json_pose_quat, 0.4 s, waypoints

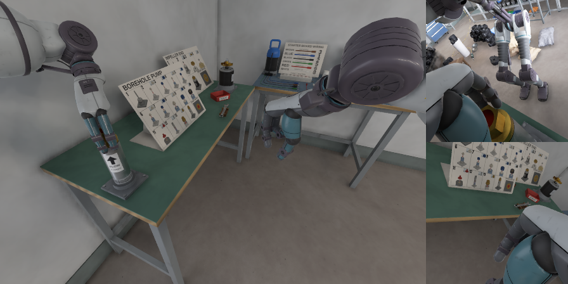R 617 -126 211, -1 1 -100, 90 43 0, 16, tips 21 33 153, 23 84 155, 9 54 93. L 645 346 195, 0 1 -100, 77 64 1, 70, tips 21 -13 153, 34 -103 154, 8 -104 154. Base. Camera 253 6 493, 80 6 -60, 7 -100 0
{"right": {"position": [0.617, -0.126, 0.211], "rotation": [0.005, -0.536, -0.844, -0.001], "gripper": 0.016, "thumb": [0.021, 0.033, 0.153], "index": [0.023, 0.084, 0.155], "middle": [0.009, 0.054, 0.093]}, "left": {"position": [0.645, 0.346, 0.195], "rotation": [0.004, -0.424, -0.906, -0.005], "gripper": 0.070, "thumb": [0.021, -0.013, 0.153], "index": [0.034, -0.103, 0.154], "middle": [0.008, -0.104, 0.154]}, "base": [0.000, 0.000, 0.000]}

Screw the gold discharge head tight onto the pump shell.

{"right": {"position": [0.617, -0.125, 0.211], "gripper": 0.015, "index": [0.023, 0.083, 0.155]}, "left": {"position": [0.644, 0.345, 0.195], "rotation": [0.001, 0.004, -1.000, 0.001]}}
